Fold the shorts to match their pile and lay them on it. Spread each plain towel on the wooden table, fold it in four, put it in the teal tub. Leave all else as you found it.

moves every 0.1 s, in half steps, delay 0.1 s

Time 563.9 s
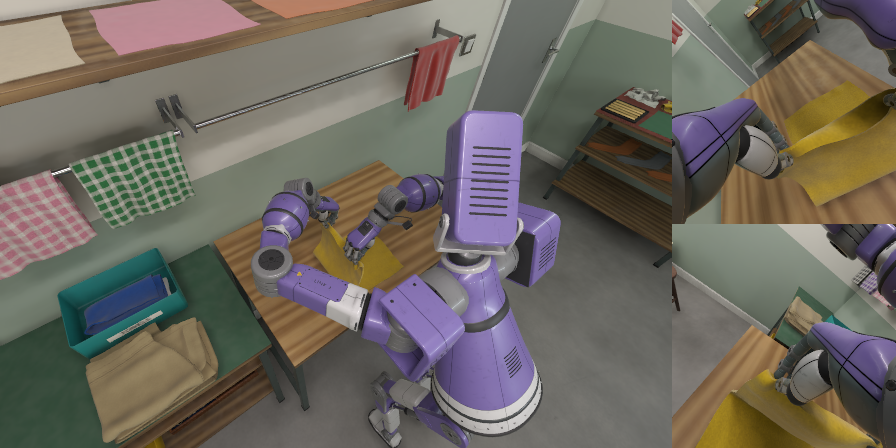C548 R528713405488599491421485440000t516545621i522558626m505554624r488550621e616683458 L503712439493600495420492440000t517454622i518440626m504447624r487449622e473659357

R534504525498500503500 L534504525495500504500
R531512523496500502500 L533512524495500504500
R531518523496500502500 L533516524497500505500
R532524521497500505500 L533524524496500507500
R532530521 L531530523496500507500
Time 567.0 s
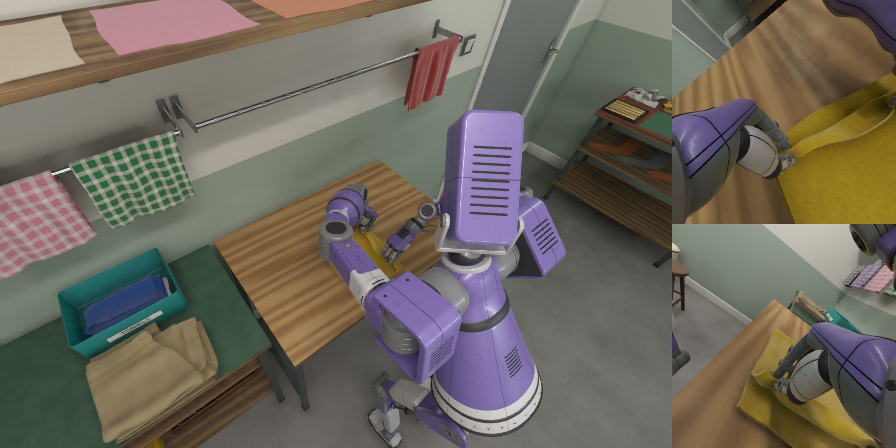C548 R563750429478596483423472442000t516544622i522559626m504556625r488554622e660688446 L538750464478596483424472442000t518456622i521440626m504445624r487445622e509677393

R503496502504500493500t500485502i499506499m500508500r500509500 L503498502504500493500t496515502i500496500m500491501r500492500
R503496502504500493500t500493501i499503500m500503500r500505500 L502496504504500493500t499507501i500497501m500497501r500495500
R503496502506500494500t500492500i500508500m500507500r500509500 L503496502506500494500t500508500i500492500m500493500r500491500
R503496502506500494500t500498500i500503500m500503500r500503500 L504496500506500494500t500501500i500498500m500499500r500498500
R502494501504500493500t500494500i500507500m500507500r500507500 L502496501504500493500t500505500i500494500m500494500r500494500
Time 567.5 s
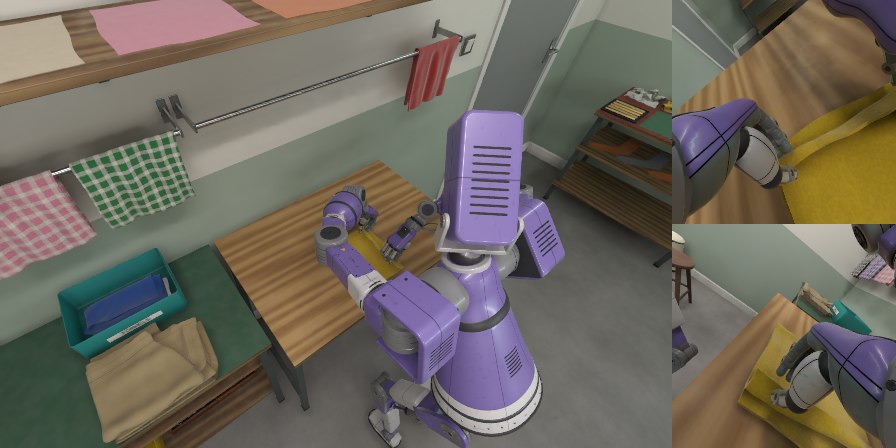C548 R564749430484598488422479441022t515528624i521565625m504565625r488566622e659687447 L539749465483598487422479441023t515472625i521435625m504435625r488434621e506680391

R501494503504500493500t500497500i500503500m500503500r500503500 L502496501504500493500t500501500i500498500m500498500r500498500
R501496503506500494500t500493500i500507500m500507500r500507500 L502496501506500494500t500507500i500493500m500493500r500493500
R503496502506500494500t500497500i500502500m500502500r500503500 L502496501506500494500t500502500i500499500m500499500r500499500
R504496500504500493500t500493500i500507500m500507500r500507500 L501496503504500493500t500506500i500494500m500494500r500494500
R502496501503500495500 L501496503504500493500t500506500i500494500m500494500r500494500
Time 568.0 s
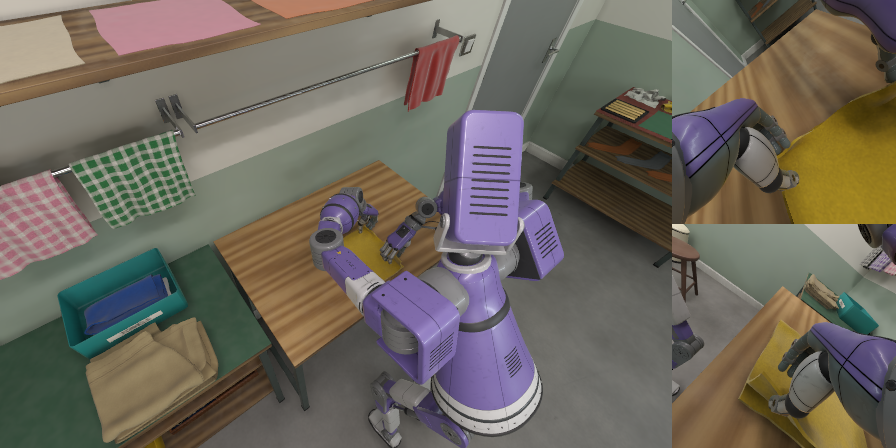C548 R565748431490599492421487441035t515522624i521572625m504572625r488573622e659685448 L540748465489599492421487440033t515477625i521429625m504429626r487429622e503681389

R499498502502500497500 L502498501
hold
hold
hold
hold
R504504500504500498500 L500496500
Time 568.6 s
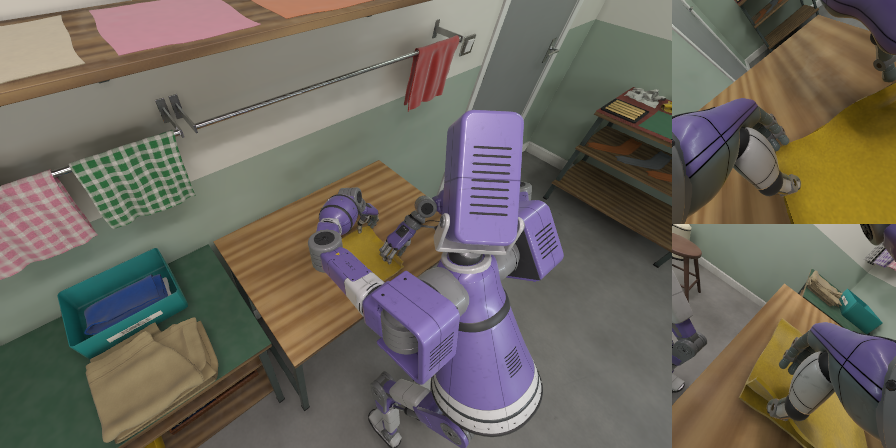C548 R565748431492599493420489440045t515517624i521577625m504577625r488577622e658685448 L540747466492599493421489440045t514483625i521423625m504423626r487423622e502682388

R508506498506500494500 L498492499501500498500
R511510497508500491500 L497488498504500498500
R514512496510500487500i500499500m500499500 L497484498504500498500
R514510499511498485500 L497482498502498497500
R519506504511498485500r500499500 L496482495503496495500t501499500i500501500m500501500r500501500
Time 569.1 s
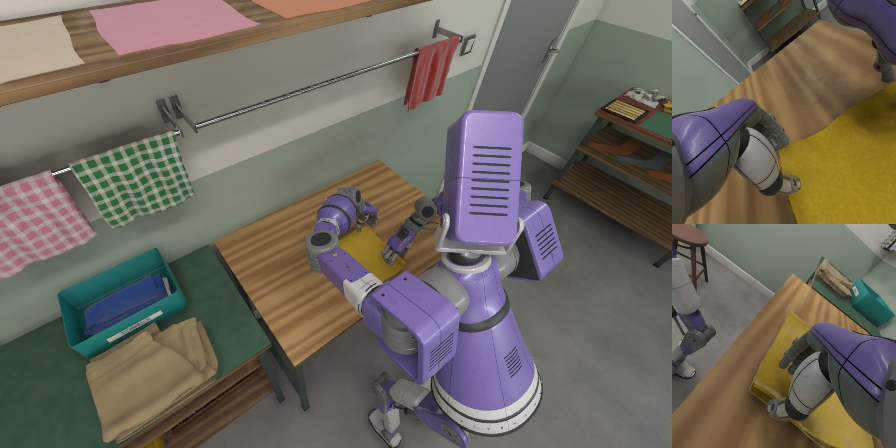C548 R568750431500600500420500440045t515517624i521577625m504577625r488578622e658685448 L540744465493600495421492440045t514483625i521423625m504423626r487423622e500681387

R520502509509500489500t500501500 L493484496505492496500
R521500512508500491500t500501500i500501500m500501500r500498500 L493484496504490498500
R522502513508500491500t501505500i500498500m500499500r500495500 L494486494502490497500
R521502515506500494500t500501500i500499500r500499500 L492486493502488497500m500501500r500501500
R521504515502500497500t500505500i500498500r500501500 L488486493502486497500
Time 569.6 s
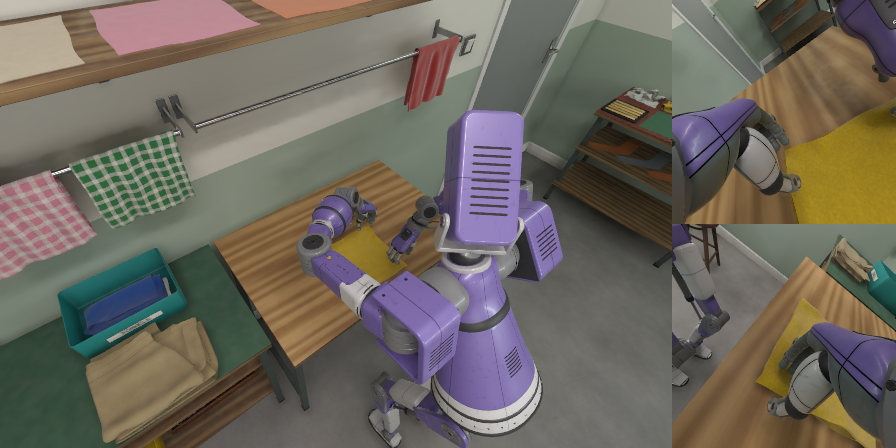C548 R574751434510599508421513440041t515519624i521576625m504576625r488574622e658683449 L538740464497600498426497433043t515482625i521424625m504424626r487423622e495680383

R521504515t500498500i500500501 L487484490505486496500e474486480
R515498513t500498500 L488486489504484498500e474482480
R510488510 L492486491501484498500
R508482509 L494490490499484497500
R506478506i500500499 L497492489500486500500
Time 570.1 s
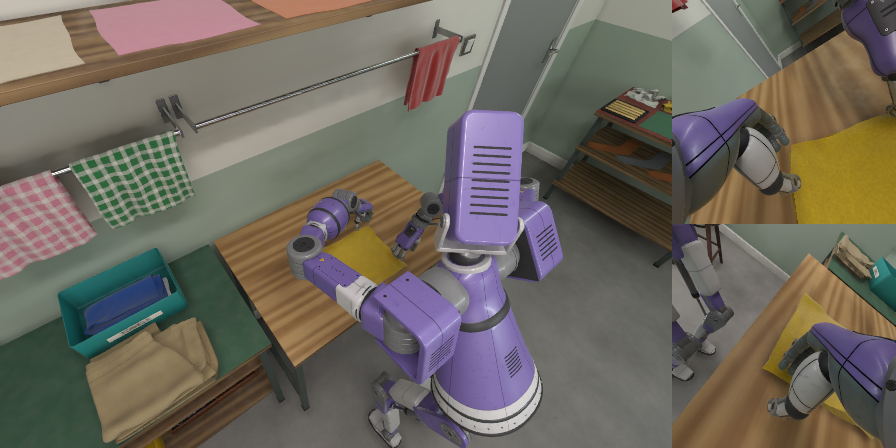C548 R579749437511599508421514440042t515518624i521575626m504575625r488576622e662681448 L536736462500600500436500423043t515482625i521424625m504425625r487424622e489676378

R502482504 L498494492500490500500
R502486504 L498494496500492500500
hold
hold
hold
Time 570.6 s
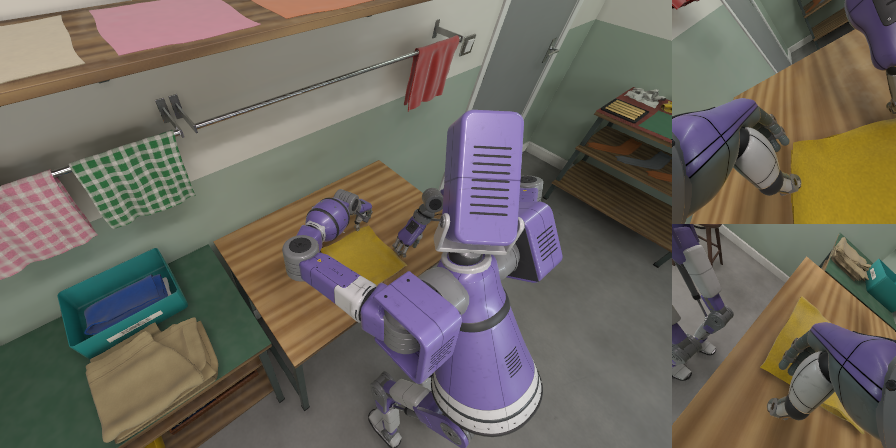C548 R580746438511599508421514440042t515518624i521575625m504575625r488576622e663678447 L535735460500600500443500418043t515482625i521424625m504425625r487424622e487674376

B497498500
B487491499
B475483498
B466477498
B466477498
B473482499
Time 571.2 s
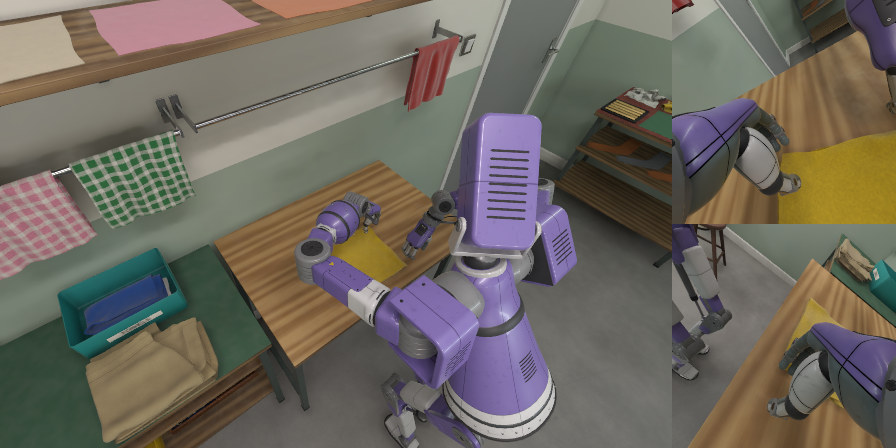C548 R590746435511599508421514441042t515518624i521575625m504575625r488576622e674678443 L546735457500600500442500418043t515482625i521424625m504425625r487424622e497674373

B486490499
hold
hold
L497502501
hold
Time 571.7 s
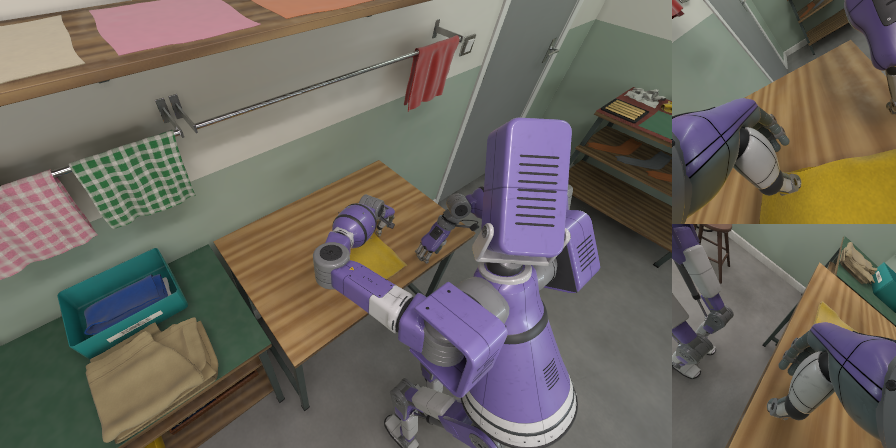C548 R599746432511599508421514441042t515518624i521575625m504575625r488576622e683678440 L555735454500600500442500419043t515482625i521424625m504425625r487424622e506674371

hold
hold
hold
R493498505500506500500 L492500498500496500500
R485494510500512500500 L485500498500490500500
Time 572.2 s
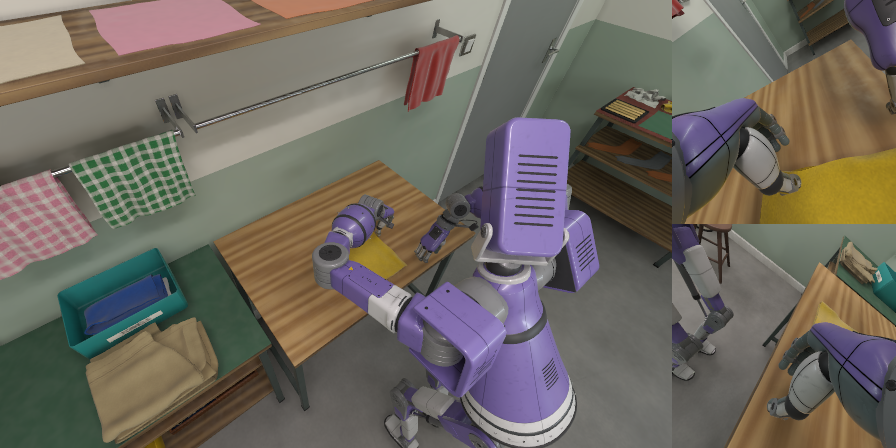C548 R599746432511599508421514441042t515518624i521575625m504575625r488576622e683678440 L555735454500600500442500419043t515482625i521424625m504425625r487424622e506674371

R475490515499518502500 L474498497500484500500
R468486519499522502500 L466498494497480501500
R463484525499526502500 L461498496497476501500
R461482528501530503500 L456500496500474500500
R459480527501532503500 L455500495500474500500
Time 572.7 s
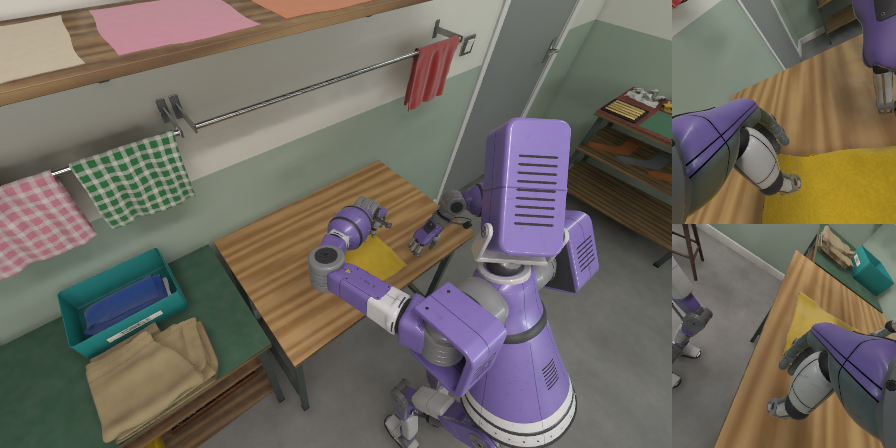C548 R592743437512599506411513456042t515518624i521575625m504575625r488576622e679680442 L547734453500600499456499410043t515482625i521424625m504425625r487424622e503673367

R459482527501530503500 L456498493497474501500
R456484528498530503500 L456498493497472501500
R458484529498532503500 L457500494499472502500e487490486
R459488527501532503500 L460500493499474502500
R457490526501530503500 L460498493497474501500
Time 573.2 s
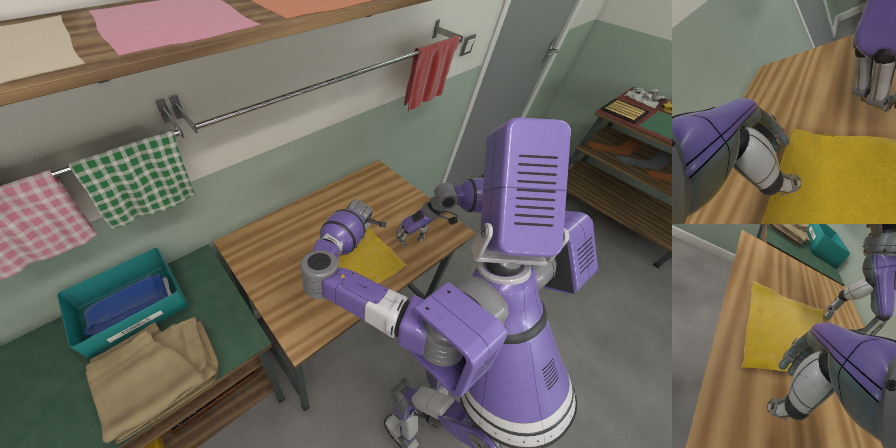C548 R581738444510599501402510484042t515518624i521575625m504575625r488576622e673682445 L535734452500600498480498402043t515482625i521424625m504425625r487424622e499672362

R457494526501530503500 L462498494498474499500
R454498527501532503500e462508510 L464500495500474500500
R454500527502532501500 L466504494499476502500
R453502526502530501500 L467506493497476501500
R451504525502530501500 L470508492498476499500
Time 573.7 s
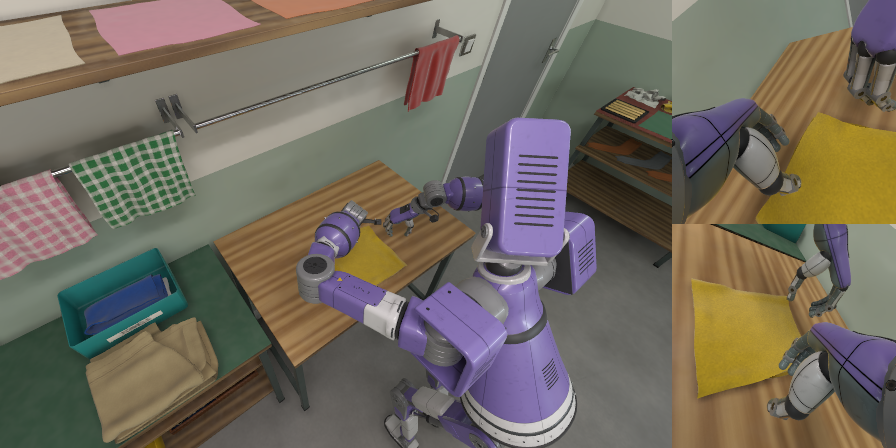C548 R569737451509600499401509514042t515518624i521575625m504575625r488576622e663685448 L525734450500600497504497400043t515482625i521424625m504425625r487424622e497671359

R451506525502532501500 L470508492498478499500
R451508525502532501500 L472510493497478501500
R451508525502530501500 L471512495497478501500
R451508525500530500500 L472512496500478500500
R451508525502530501500 L472514493500478500500
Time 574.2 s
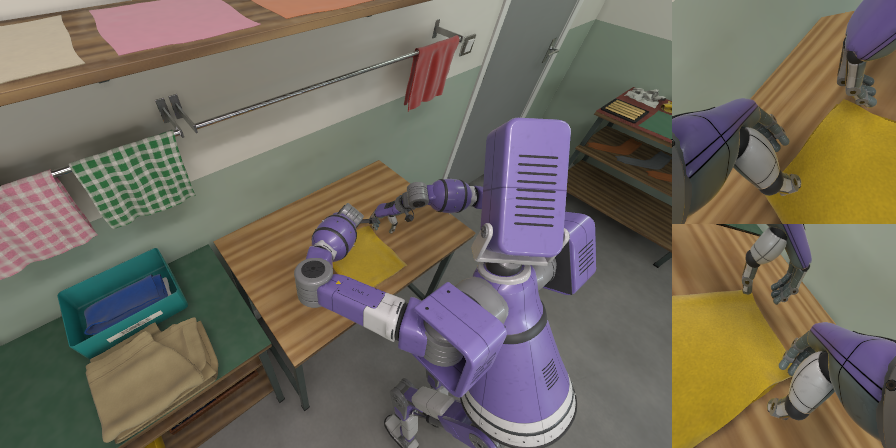C548 R555739458508600497410508542042t515518624i521575625m504575625r488576622e649690449 L517737448502600495526494404043t515482625i521424625m504425625r487424622e496673357

R449508524502530501500 L472514493498478499500e499500497
R451508525502530501500 L472514493497478501500
R454508524502530501500 L475512495499478502500
R458508520502526501500 L478512494500480500500
R469504514502520501500 L482506494500486500500
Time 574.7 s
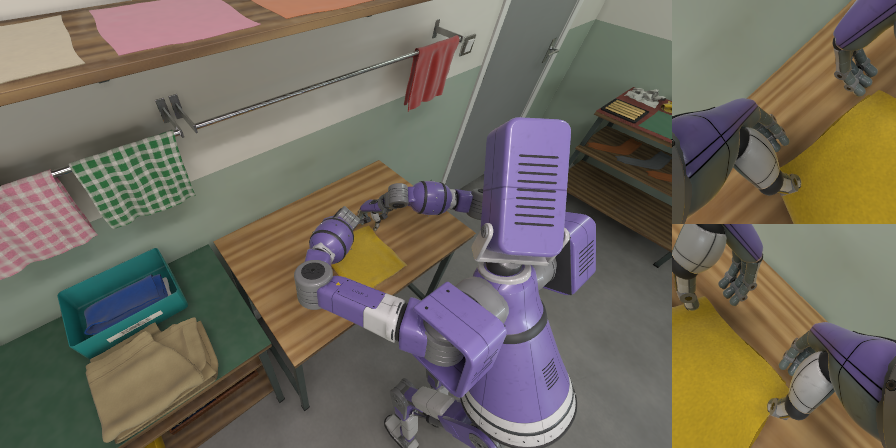C548 R541741465506600495426508566042t515518624i521575625m504575625r488576622e632693447 L509741446503600494546493411043t515482625i521424625m504425625r487424622e496674356

R478502510502512501500 L489504496500490500500
R488502505502506501500 L494502499
hold
hold
hold
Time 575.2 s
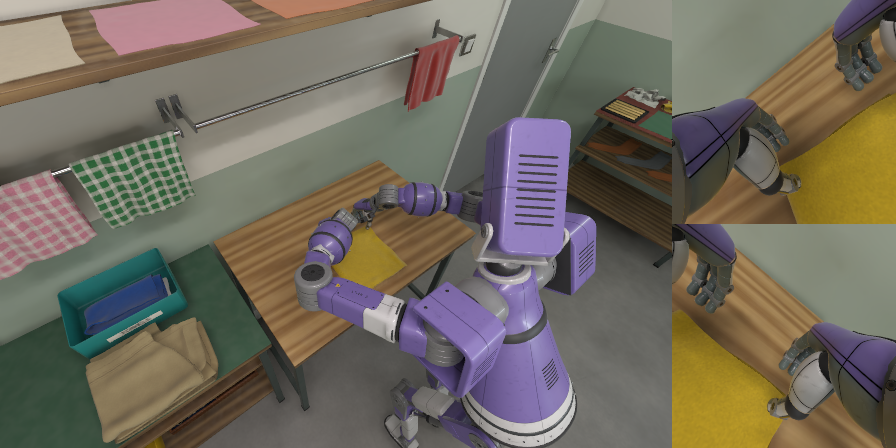C548 R536742467505600495433507574042t515518624i521575625m504575625r488576622e626694446 L506742445504600494553493415043t515482625i521424625m504425625r487424622e496675356

R499506502500502500500e499496502 L499506502
R498514503 L497512505498498499500
R495520504499502502500 L498520508498496499500
R493526505499504502500 L498526511500496500500
R495532504500504500500 L498532508500496500500
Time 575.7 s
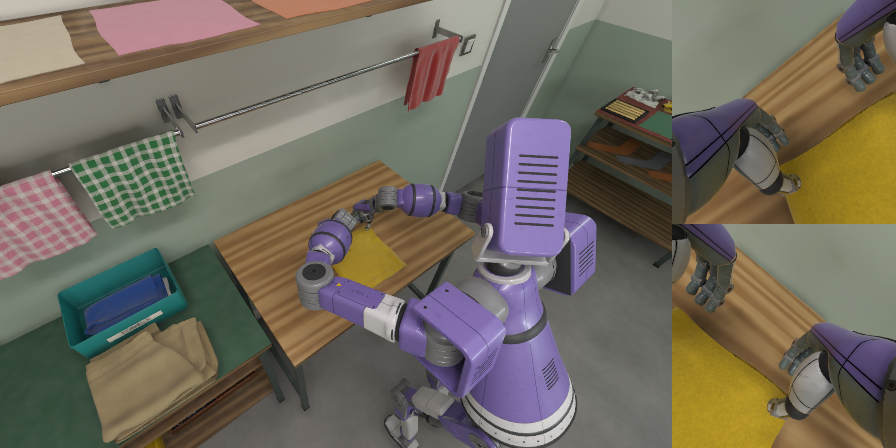C548 R536744468504600495434507575042t515518624i521575625m504575625r488576622e625694446 L506744446504600494554492416043t515482625i521424625m504425625r487424622e497676357

R499536502 L498534503
R500532500500502500500 L500532500
R500530500 L500530500
R500524500 L500524500
R500516500 L500518500e502502504
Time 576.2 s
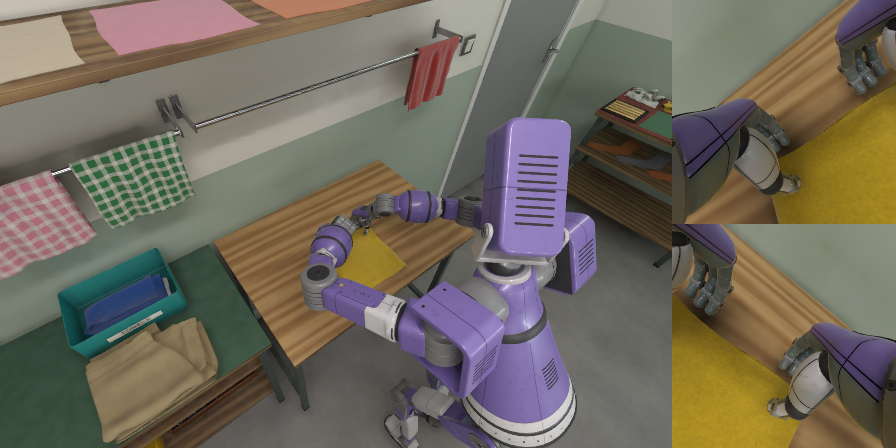C548 R535753469504600494436507577042t515518624i521575625m504575625r488576622e624698443 L506753447504600494555492417043t515482625i521424625m504425625r487424622e499681359

R500508500
hold
hold
hold
R500502500 L500502500t499500500
R500504500 L500504500
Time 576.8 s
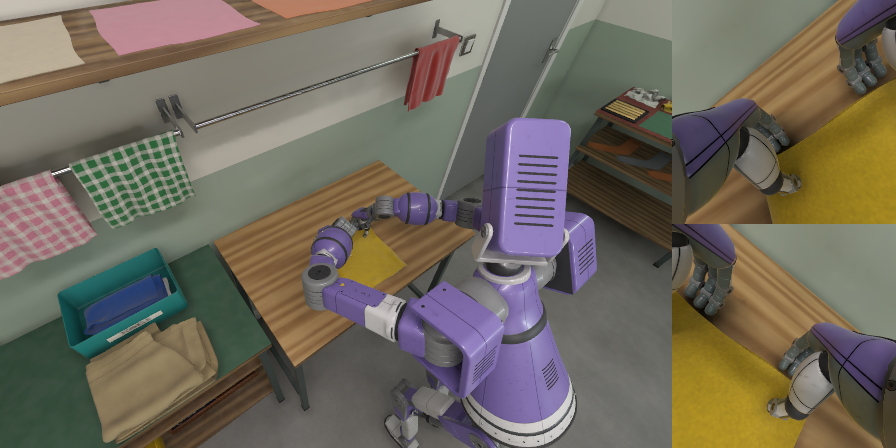C548 R535755468504600494436507577042t515518624i521575625m504575625r488576622e624699443 L506755447504600494555492417043t515482625i521424625m504425625r487424622e500681360

R500506500 L500506500t499499500
L500508500
R500506500t500501501 L500508500
hold
R501506498t500503500i500499500r500496500 L499508497t500497500i500501500m500501500r500504500
R503508499t501512498i500494500m500497500r500494500 L500508496t501491498i500505499m500503499r500506500
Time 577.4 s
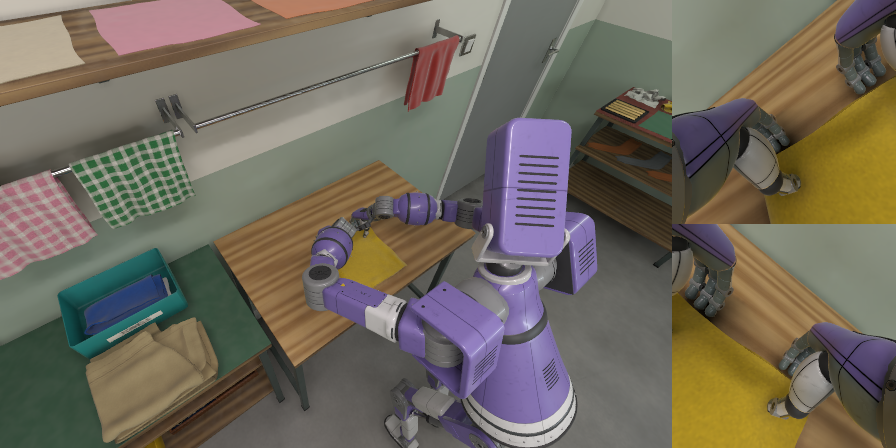C548 R535756468504600494436507577042t515518625i521575625m504575625r488576622e623699442 L506756447504600494556493417042t515482625i521424625m504425625r487424622e500682360

R504508498498500499500t501503500i500497501r500498500 L502508497497500501500t501481496i500510498m500506498
Rt502515497i500494499m500497499r500498500 L502506497496500500500t503470491i499517496m500509497r500503500
R503508499498500499500t503528491i500486496m500493498r500497500 L501506498t503472491i499515497m500509498r500503500
R504506498499500497500t504536486i499481494m500490497 L499504497498500499500t503477491i500514496m500509498r500504500
R503504499499500497500t503528488i499485495m501491498r500497500 L499504497t501488496i500509498m500506500r500505500
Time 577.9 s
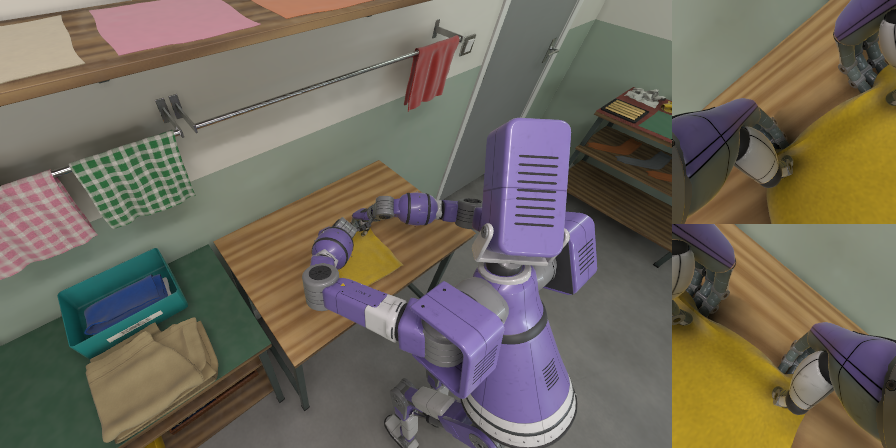C548 R536756468505600493436509576012t516539620i521563623m504569623r488569622e624699443 L507757446505600492555491417006t517458619i520438623m504435623r488432622e500682360

R501504498498500499500t502514494i500489497r500496500 L501504498498500499500t500494499i500507499r500505500
R502504497498500499500t501512496i500490498m500495500r500496500 L502506497t499498501i500506500m500502501r500505500
R504506498498500499500t501508498i500491499r500496500 L503508495497500498500t499502502i500504500r500505500
R504506498497500498500i500490498r500497500 L503508495t499503501r500503500
R505508496t500506499i500492498m500495499r500496500 L503508495497500498500t499507502i500501500m500499500r500499500
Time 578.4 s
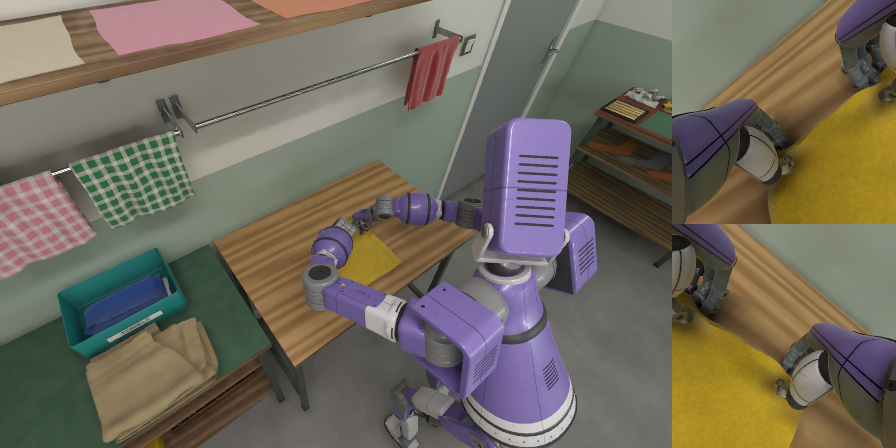C548 R536756467506599491436510576007t517543620i521564624m504565624r488564622e624699443 L507756446506599491555489417006t517458621i521437625m504438624r487439622e500682360

R505508496498500496500 L504508493497500498500t499509503i500500501m500499501r500497500
R505508496t500505498 L504508493497500498500t499510503i500499501r500497500
R505508496498500496500t501514494i499487496m501493498 L504508493497500498500t499507502m500499500r500502500
R506508494t502518491i499484495m501492497r500499500 L504510493497500498500t500493498i500506498m500503499r500505500
R505508496498500496500t502523488i499481493m501490496 L502508492497500498500t502478492i499514495m501507497
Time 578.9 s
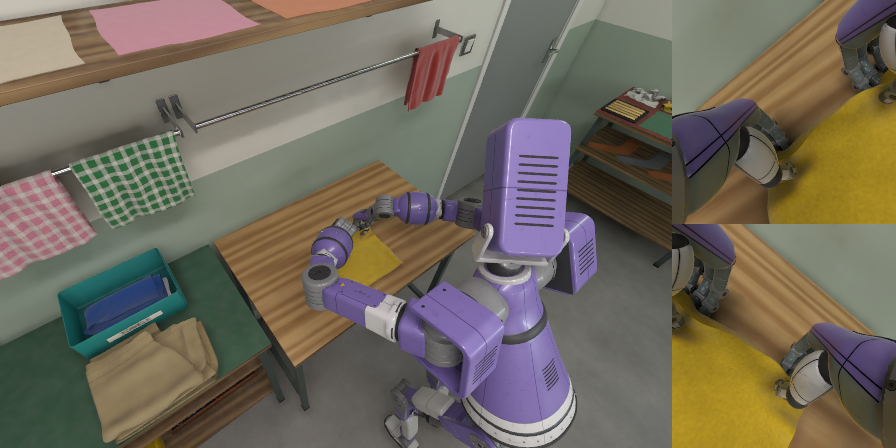C548 R537756466508599490436513576006t517542621i521563624m504564625r488561622e624699443 L507756445507599489555487418015t516466623i521437625m504437625r487438622e500682360

R505508496t503524487i499481493m500490496 L501508494497500498500t504468485i499520492m501510496
R505508496t503525487i499480493r500499500 L500506496497500498500t504471486m501508497
R505508496498500496500m500490496 Li499518493m500508497
Rm501489496r500498500 L502506497t504473486i499519493m500509497r500502500
R505508499t503525486i501479492 L502506497497500501500t504473485i499521492m500510496
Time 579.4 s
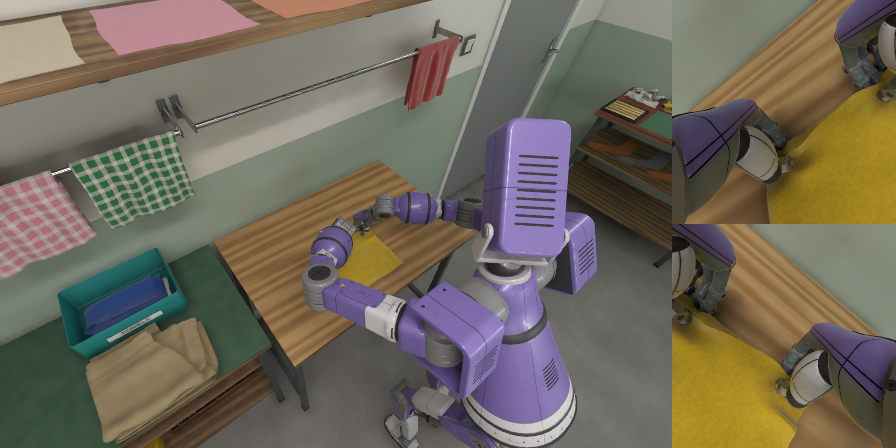C548 R537756465509599488436515576004t516544621i519563625m504563625r488560622e624699443 L508756444509599488555485418003t516457621i521439625m504440624r487441622e500682360

L499508497t504472485r500503500
Rt503526486 Li499522491m501510496
Ri498479492m500489495 Li499522491
Rr500499500 Lm500511496r500502499
Lt503471484
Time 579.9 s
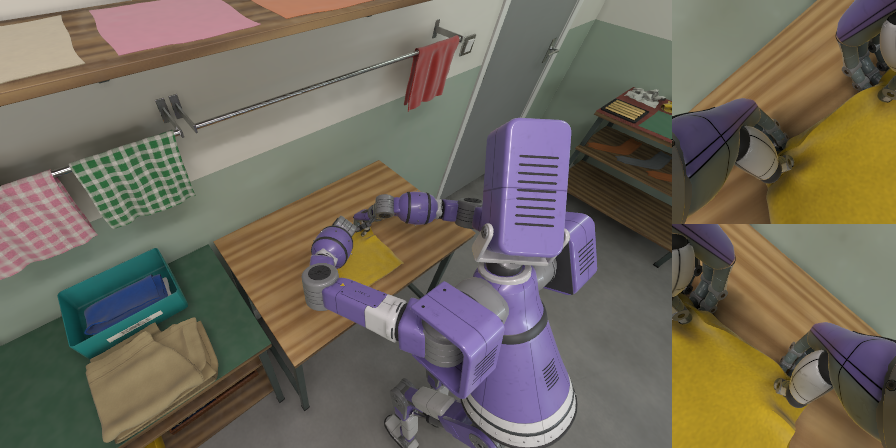C548 R537756465509599488437515576004t517544621i521562625m504563625r488559622e624699443 L508756444508599487555485418002t517457622i522440625m505441625r487444622e500682360

Ri499478492
Rm501488496 Li498523490r500502500
Rm501488495
Rt503527485r500499499
Ri499478491m501488495r500498500 Li504523491m502510495
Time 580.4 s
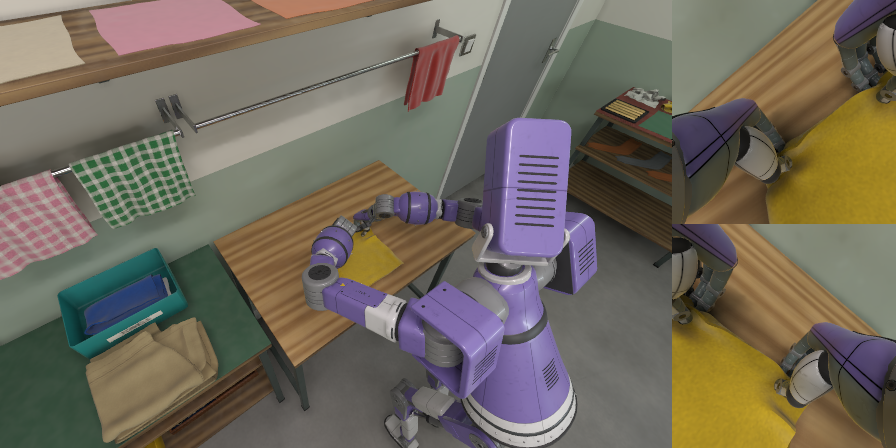C548 R537756465509599488436515576004t517543621i520562625m503562625r488558622e624699443 L508756444509599487555485418001t514457621i516440625m503442625r487446622e500682360

R504506500 L499506495
R505502499r500499500 L501502494
R508496498 L502496492
R507488495 L502488492
R508482493 L503482490502498501500i503524490m500511495
R509478492 L504478489t505471484
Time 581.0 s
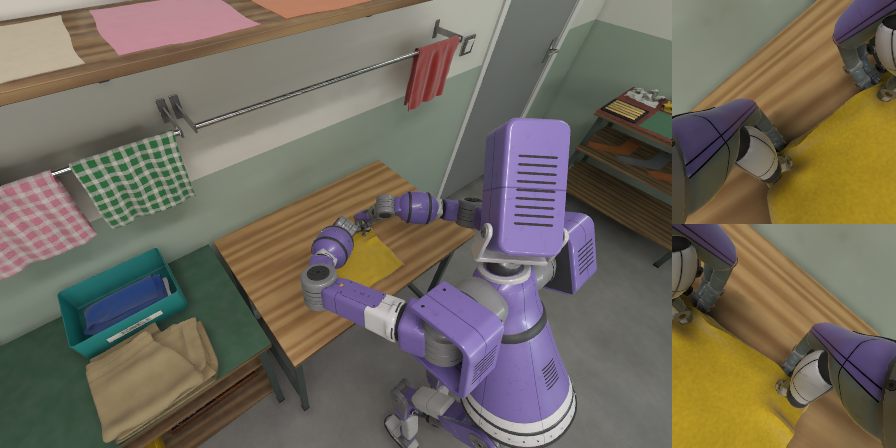C548 R538754464509599488436515576004t515543621i517562625m503562625r487556622e625699443 L509754443509599487555484418001t515457622i516439625m504442625r487446622e499681359

R510476490502500501500t505528485 L507476488501500503500t503471484
R510476487505500503500 L510478487502500504500t502471483r500502500
R511478485507500504500 L511478485505500503500t501471484i492521491m501510496
R512482484505500503500i503477491 L512480484507500504500
R512482484504500505500 L511482485507500504500
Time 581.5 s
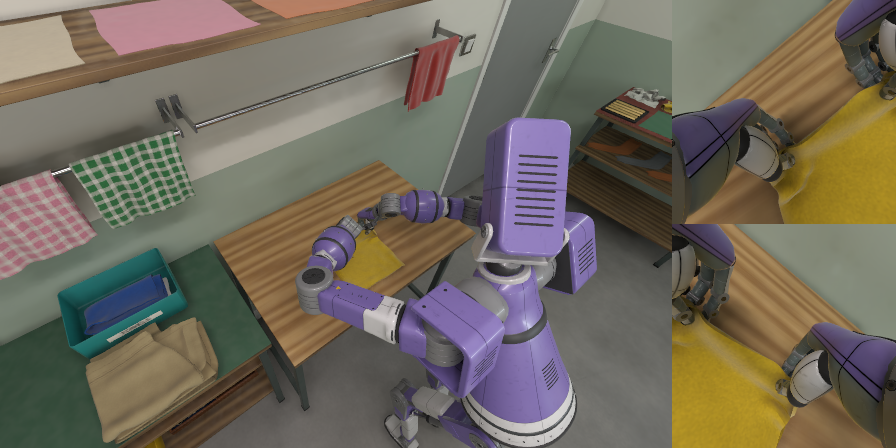C548 R541748461508599491436511576003t515544621i517562625m503562626r487556622e629698444 L511748440506599490556488418000t519456621i528442625m504444624r487447622e496679355

R511484485504500505500r500499500 L511484485505500503500t501470483i492522490m501510495
R509486489503500502500m501487494 L510486487503500502500
R505490491502500501500 L508490491i495525489r500501499
R503494495502500501500t501528484 L503496495
R503498499 L501498498500500500500
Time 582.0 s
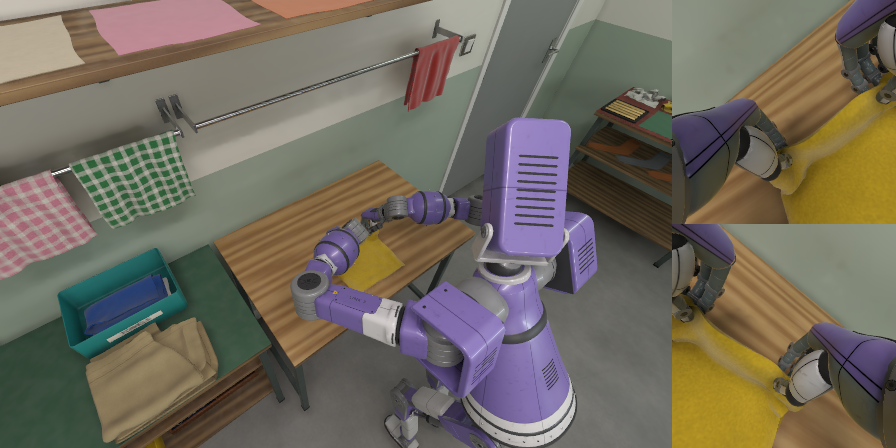C548 R543744458504600495436507576003t519544621i524562626m503561625r487555622e633698445 L514744436503600495556494417000t516454621i519439626m503445624r487448622e494677351

Lm501510495
Li498526488
hold
R502498497 L502500497502500501500
R504494493502500504500 L504496493503500502500e496494495
